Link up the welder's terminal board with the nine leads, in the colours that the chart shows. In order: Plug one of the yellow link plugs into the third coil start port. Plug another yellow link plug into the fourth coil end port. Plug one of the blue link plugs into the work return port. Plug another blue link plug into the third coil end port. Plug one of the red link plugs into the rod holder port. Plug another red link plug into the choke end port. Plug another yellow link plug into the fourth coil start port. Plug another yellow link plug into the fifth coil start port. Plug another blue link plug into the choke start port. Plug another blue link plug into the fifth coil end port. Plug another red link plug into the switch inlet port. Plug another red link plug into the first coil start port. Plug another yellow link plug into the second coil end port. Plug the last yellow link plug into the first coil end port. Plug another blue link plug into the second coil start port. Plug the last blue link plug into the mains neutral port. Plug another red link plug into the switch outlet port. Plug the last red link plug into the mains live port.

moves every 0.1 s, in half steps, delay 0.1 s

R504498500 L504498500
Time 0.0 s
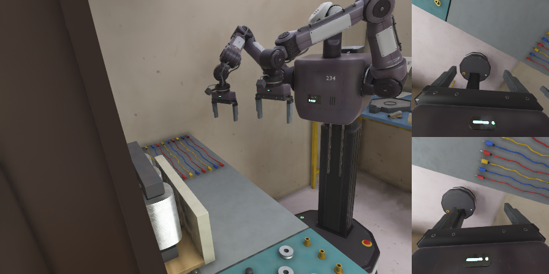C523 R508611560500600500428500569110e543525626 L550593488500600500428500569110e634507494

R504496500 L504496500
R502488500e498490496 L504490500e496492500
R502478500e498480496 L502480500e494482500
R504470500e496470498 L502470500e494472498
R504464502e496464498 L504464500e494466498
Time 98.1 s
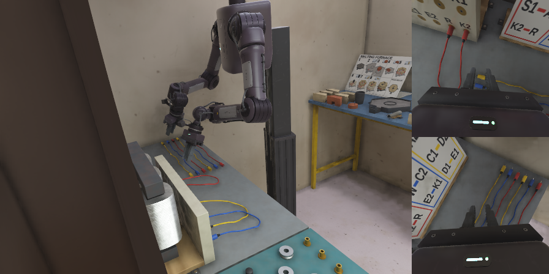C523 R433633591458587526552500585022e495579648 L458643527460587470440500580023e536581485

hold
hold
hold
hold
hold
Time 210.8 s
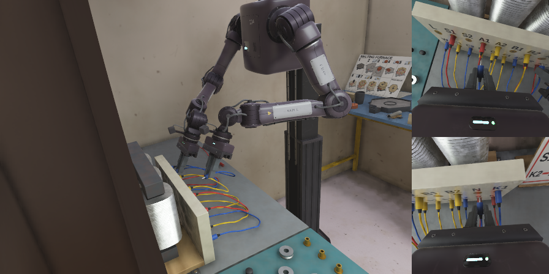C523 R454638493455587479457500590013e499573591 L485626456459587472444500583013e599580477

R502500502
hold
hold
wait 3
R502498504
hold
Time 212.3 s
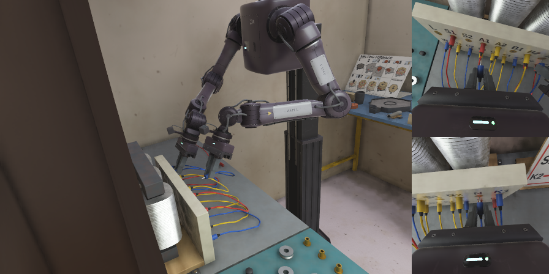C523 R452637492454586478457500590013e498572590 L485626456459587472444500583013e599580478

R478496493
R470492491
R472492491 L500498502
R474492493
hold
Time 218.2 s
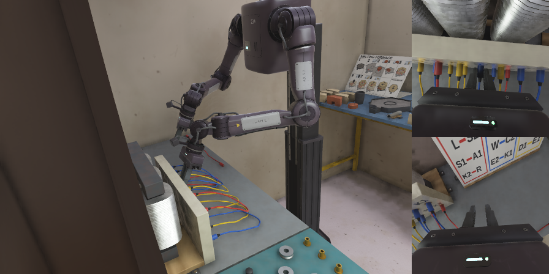C523 R447625541450586497495501600022e509578625 L459638468457588480458500591013e573585476

L510496504
hold
R506496504 L508496506
hold
L508496504500500500510
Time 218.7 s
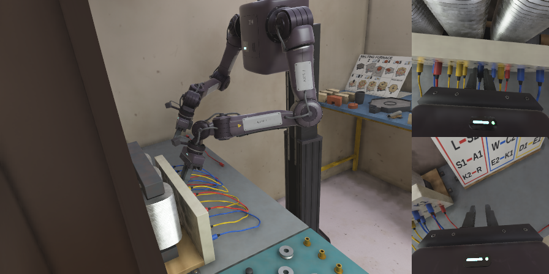C523 R446625541450587497496500600022e509578625 L459638468455587479457500591013e575584475

L508496504500500500509
hold
hold
hold
hold
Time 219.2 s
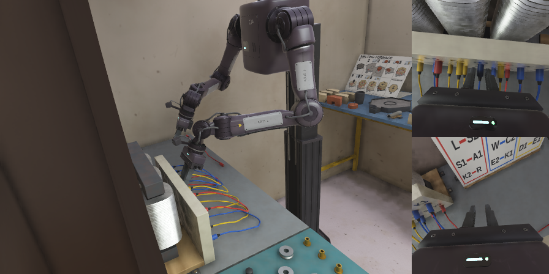C523 R446625541450586497495501600022e509578625 L460638468455587479457500590022e576584475

R500500502 L502498502
R496498512500504500500 L510482506
R497498528500510500500 L522466515
R497498546500514500500 L537458535500494500500
R496496558500516500500 L544460557498488500500
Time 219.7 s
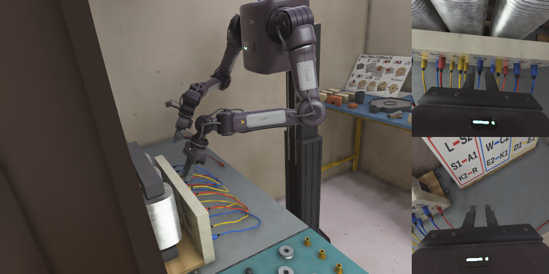C523 R446625545450587500500500600022e510578627 L464633471455587479457500590022e578584475

R492496562500518500500 L541484579498482500500
R490498564500520500500 L533510589500478500500
R490498564500520500500 L531522591500476500500
R490498562500520500500 L531524593500474500500
R492496562500520502500 L535524595502474498500
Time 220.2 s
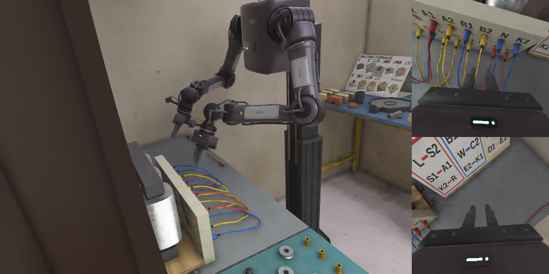C523 R443625563451587509518501598022e516578634 L473632493460586470440500580022e571578461

R494496564500520502500 L537524595502476498500
R494496566500520500500 L537522597500476500500
R494496564500520500500 L537520595500476500500
R494498562502520500500 L535520595500476498500
R494498562502520500500 L535520593500476498500
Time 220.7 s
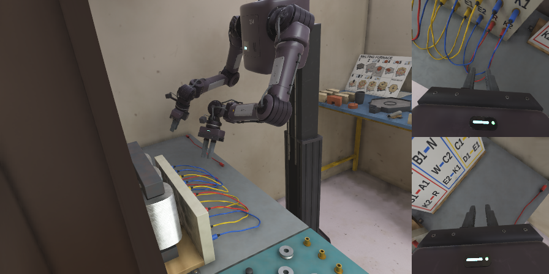C523 R440624580453587518537501593022e523577640 L482639519468586461422500563022e546575466

R494496554500518500500 L531518583502478500500
R495496544500514500500 L526514567502482500500
R499498528500510500500 L521510545500488498500
R501498516500506500500 L513506526500494500500
L506502510502498500500
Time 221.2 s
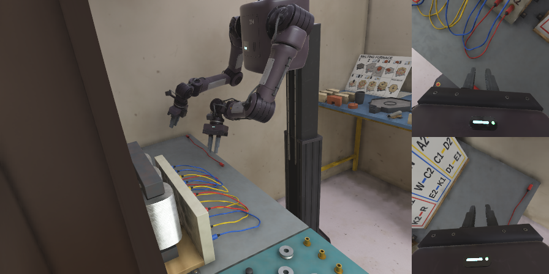C523 R438624593457587524549501587022e528577642 L489643538476586456412500548022e538578485

hold
hold
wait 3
L502500498
hold
L504500498
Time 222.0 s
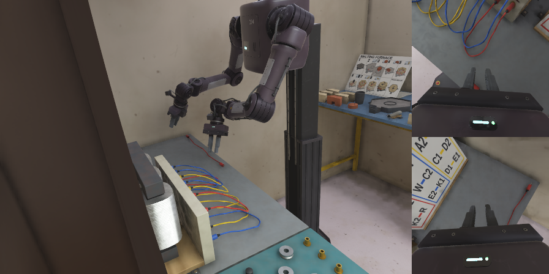C523 R438624594457587524550501587022e528577642 L489643539476587456412500548022e538578486

R504496498 L504500498
hold
hold
B502497496
B510487483
R500500500 B519475467
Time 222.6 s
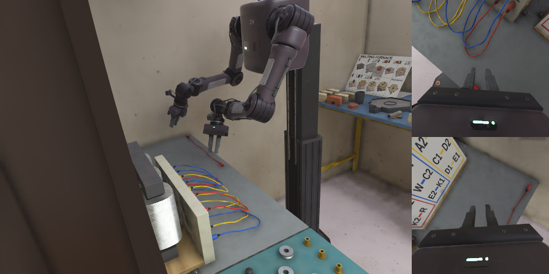C523 R438623594457587524550501587022e528577643 L489643539476587457412500548022e537578487

R492506506500500500500 B523467458
R490508512 B522468459
B517476470
B508489486
hold
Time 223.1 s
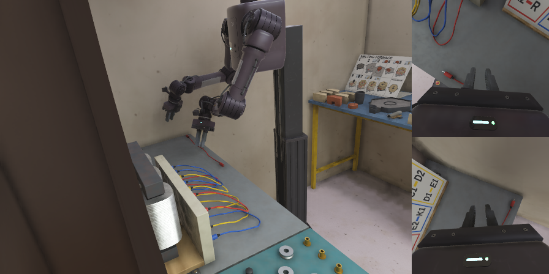C523 R428625626461587530561501579022e525577660 L471644564471587459420501560022e514578504

hold
R504494492
hold
hold
hold
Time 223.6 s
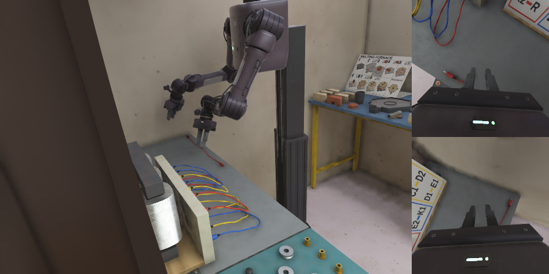C523 R431623623460586531561500579022e526577660 L473643562470587461420499560022e514578504

hold
hold
hold
R506502502500504500500 L514508492500492500500
R506510512500510500500 L524518489500484500500
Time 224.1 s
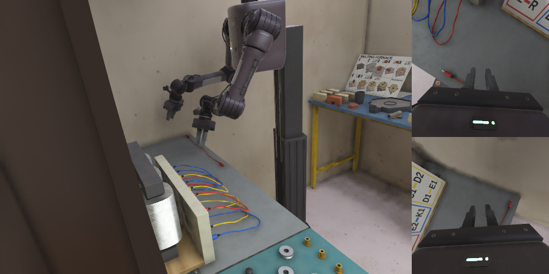C523 R430624624460587530561501579022e526577661 L473643563470587460420500560022e514578504

R513518520500516500500 L534524485500476500500
R519524523500518500500 L539526479500468500500
R523528525500520500500 L541526477500464500500
R523532527502522500500 L539524479500462500500
R525536529502520500500 L535520481500462500500
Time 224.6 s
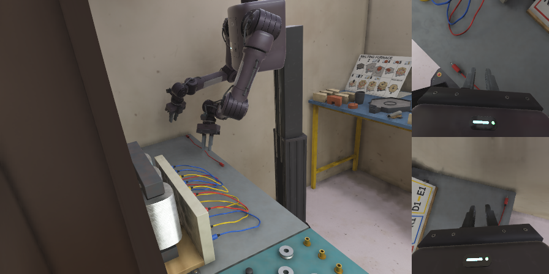C523 R434630630465587536572501569022e527576663 L481650559481587454407500538022e518580506

R525540533500520500500 L532518485500464500500
R527544535500518500500 L528514487500464500500
R529544533500516500500 L526514489500462500500
R527544533500514500500 L524512489500464502500
R527546533500512500500 L524510489500464500500
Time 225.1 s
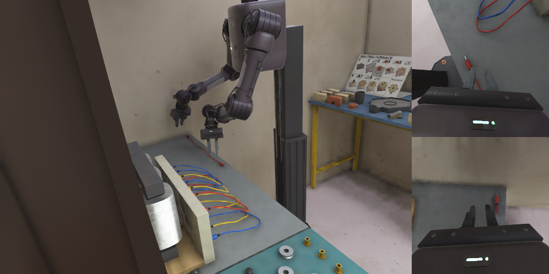C523 R441641640473587542584500554022e529574665 L489655555499587450400500502022e522583509

R527544533500512502500 L520508491500464500500
R525542531500510500500 L520508493500464500500
R523538527500508500500 L518506493500468500500
R519532523500506500500 L514504494500474500500
R515524518502504500500 L510504496500480500500
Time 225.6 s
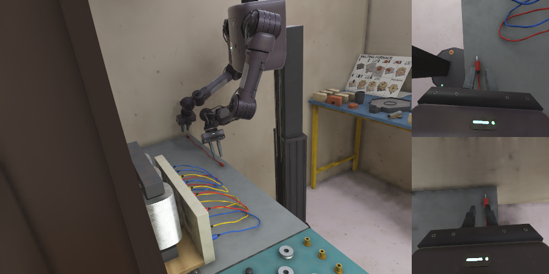C523 R447654649477587544589500545022e533574666 L495658553516587453405500468022e526584512

R510514510502504500500 L508502498500486500500
R506506504500502500500 L506500498500492500500
R504504500 Le506502498
hold
hold
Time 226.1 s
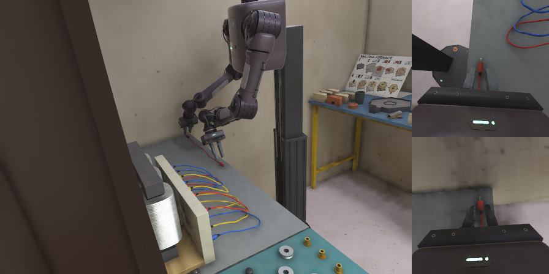C523 R449659652479587545590500543022e534574666 L496659553521587455409500458022e527584512

hold
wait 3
R500496500 L500498498
hold
hold
hold
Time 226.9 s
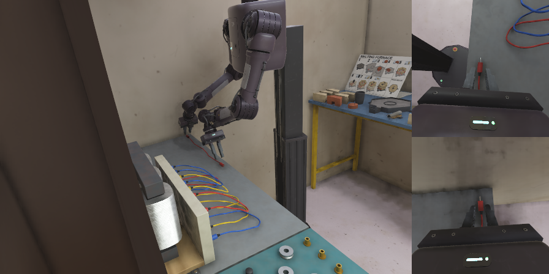C523 R449658652479587545590500543022e534574666 L496659553521587455409500458022e527584512

R500510504 L504510494
R498522508 L506522488500498502500
R498528508 L506530488
R498530506500500502500e486502494 L506530488
R498524506e486502496 L506524492
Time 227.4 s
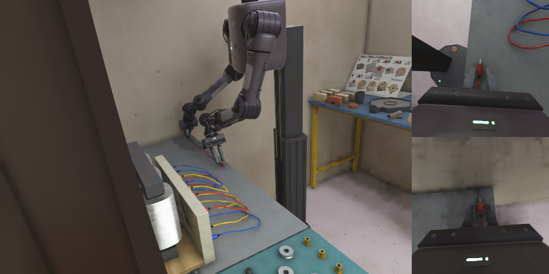C523 R448664654479587545590500543022e533575664 L497664551521587455410500457022e530585514

R498514504e492502496 L504516494
R502508500 L502508496
L502504498
R502502500
hold
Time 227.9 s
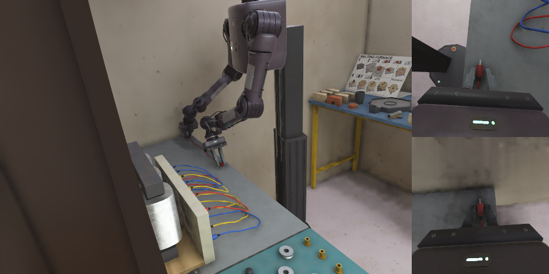C523 R448667655478586545590500543022e531575664 L497667550521587455410500457022e533586516

hold
R502502498500500500478 L502504498500500500478
hold
hold
hold
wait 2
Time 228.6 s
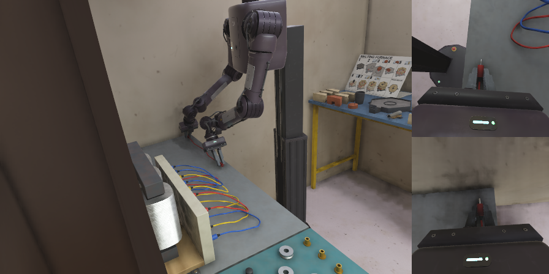C523 R448667655478586546590500543013e531575664 L497667550522587455410500457013e533586516

R498492496498498500500 L498492498500504500500
R492476492498492500500 L488472494500510500500
R484452489500486500500 L478444491502516502500
R479432483500482500500 L472422487500522500500
R477420475502480500500 L467414481500526498500e464482435
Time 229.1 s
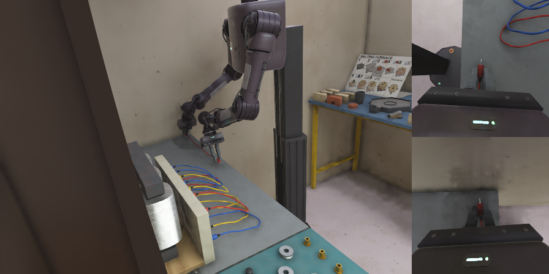C523 R445660653475587543587500550013e532574666 L493658549516587454406499466013e528585510

R479418467502476500500 L465416473500530498500e502492432
R489428454500476500500 L467430465498534500500e516494437
R500440438500478500500 L473450459498536502500
R512454426500480502500 L477464455500536500500
R519468417500484502500 L476474453500536500500
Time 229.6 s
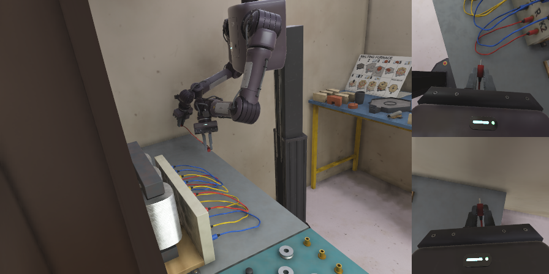C523 R441640640466587537574500567013e533572669 L484640540501587450400499497013e525581492

R523474413500484500500 L476478451500536500500
R523476413500484500500 L478478451500536500500
R525478413500484500500 L480478453500536500500
R527476415500486500500 L480478453500536500500
R527476415500486498500 L480478453500536500500
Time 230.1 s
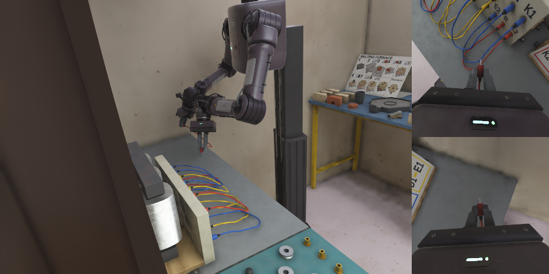C523 R448634617460586532563500578013e525570670 L477633527484587453405500532013e528576477

R527478413500484498500 L480478453498536502500
R527478413500484500500 L479478455498536502500
R525476415500486500500 L479476455500536500500
R524478421500486500500 L483480459500532500500
R522482431498488500500e481518461 L485482464500528500500
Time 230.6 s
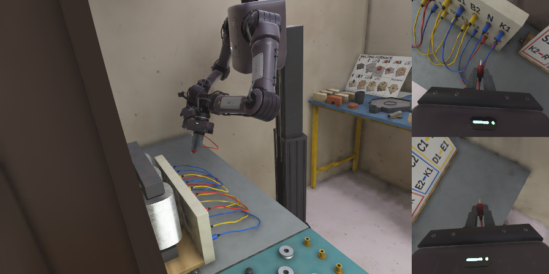C523 R454627593457586526551500586013e512572664 L471627514469587461422500562013e536569463

R516486447498490500500 L489486472500522500500
R511490468500494500500 L495490482500514502500
R507494484500496500500 L498494492498508502500
hold
hold
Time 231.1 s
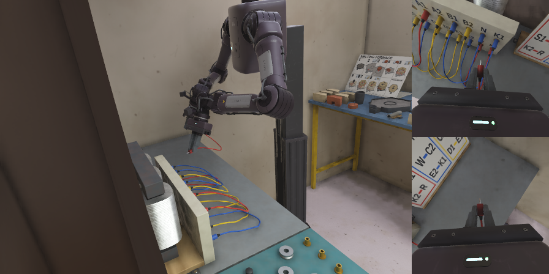C523 R458624582455586522545500590013e508574657 L468625508462586466432500574013e545566459

hold
hold
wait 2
R502500502 L502498504
R502500504
L502500504
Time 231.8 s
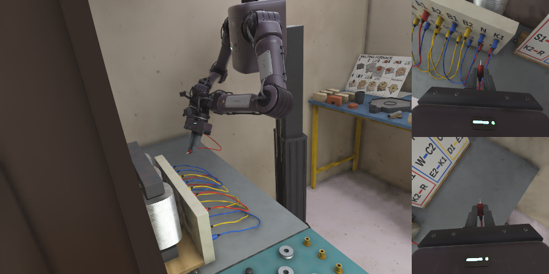C523 R458625582455586522545500590013e508574657 L468625509463586466432500574013e545566459

hold
L502498502502500500500
L502498500
L504500500500500500500 B500506507
L502498500 B499517521
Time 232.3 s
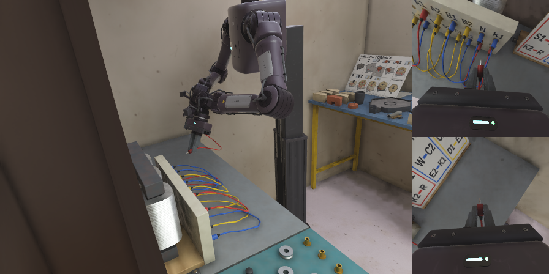C523 R458625583455586522545500590013e508574657 L468625509463587467432499574013e546567459

B497529535
B495540547
B494548556
B493553563
B493554565
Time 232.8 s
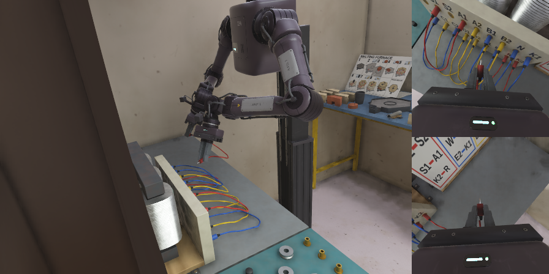C523 R461625551452586515531500595013e501574631 L483625480468587461422500563013e567566441

B493553565
B493549560
R500500506 B494543553
B496535543
B497525530
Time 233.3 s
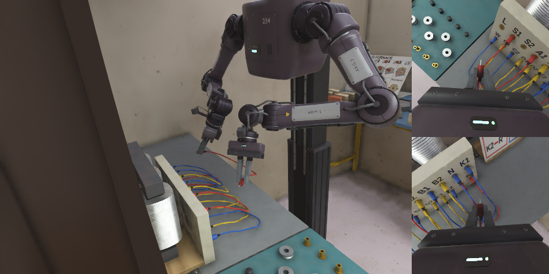C523 R478625501450586504508500600013e497574589 L516625437478587455410499543013e606566420

B499513516
hold
hold
hold
hold
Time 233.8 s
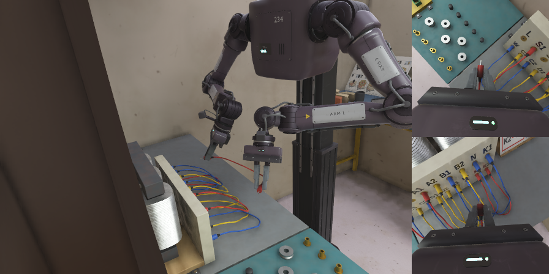C523 R483625490450586501502500600013e498574580 L525625428481587454407500538013e615567416

hold
hold
hold
hold
hold
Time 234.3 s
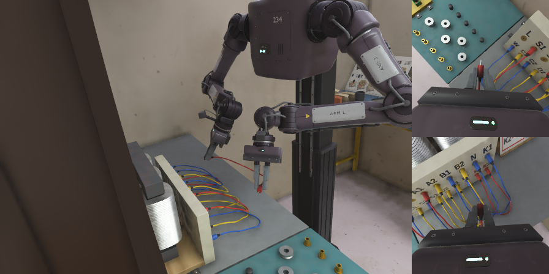C523 R484625490450586501502500600013e497574579 L525625428481587454407499538013e616566416

hold
hold
hold
R501500480500494500500 L498498492500506500500
R501502458500488500500 L491498482500514500500
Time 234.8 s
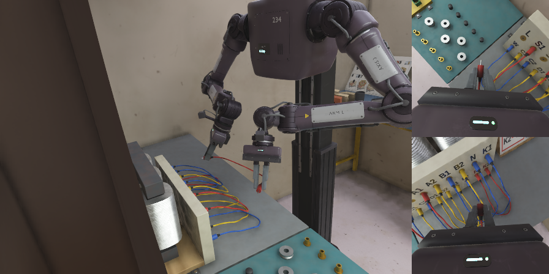C523 R484625490450586501502500600013e498574579 L525625428481587454407500538013e616566416

R500504434500484500500 L485500472500520500500
R501506418500478500500 L481500463500524500500
R501506408500476500500 L479500459500526500500
R501506406498474500500 L479498459498528502500
R499504408498474500500 L479498457498528502500
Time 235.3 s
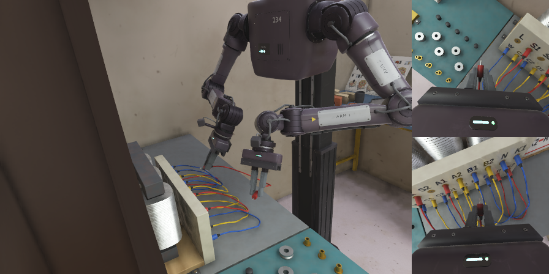C523 R483626471450586493485499599013e497577564 L520625419473587459416500555013e624573430

R499506408498474498500 L481498457498528500500
R499508408500474498500 L481498457498528500500
R497512412500476500500 L481498459500528500500
R492526434498484500500 L483500465500524500500
R487538460498490500500 L485498472500518500500
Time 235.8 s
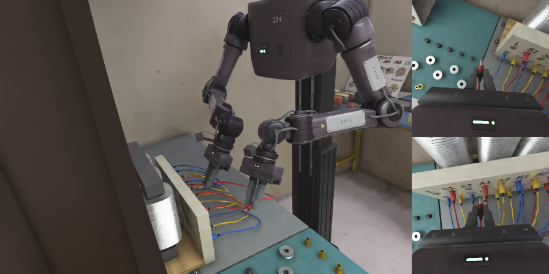C523 R483629444454587482462499592013e499576544 L514625407462587468435500576013e621583451

R487534482 L491496482500514500500
R492522496 L496496492498508500500
R496512502 L498496498498504500500
L498498500
R500500504
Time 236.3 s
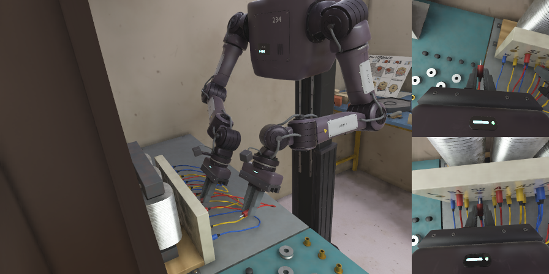C523 R480637438455587479457500590013e498575539 L512625402459587472444500583013e615585456

L500498502
hold
hold
R494500498
R488500494
R486500494
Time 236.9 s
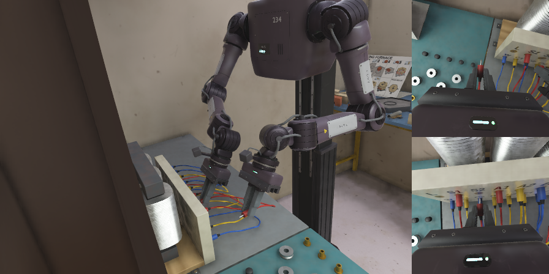C523 R479637438455587479458500591013e498575538 L512625401459587472444500583013e614585456

R488498496
R486498496
R484498495
R472496491498500500500
R464496487
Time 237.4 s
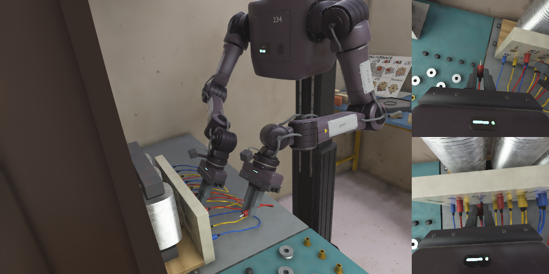C523 R476637436454587479457500591013e498574536 L512625402458586472444500583013e614585456

R470496489
R476496491
hold
R478496493
R490498498
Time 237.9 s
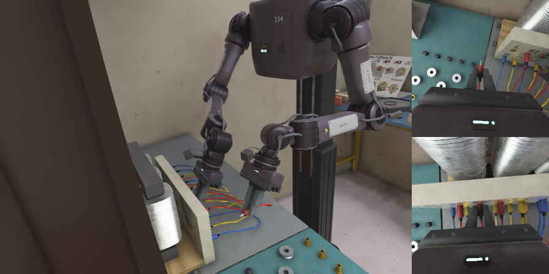C523 R474637435456587479457500590013e499573534 L512625402458586472444500583013e614585455

R502502504e488496506
R504502504
hold
hold
hold
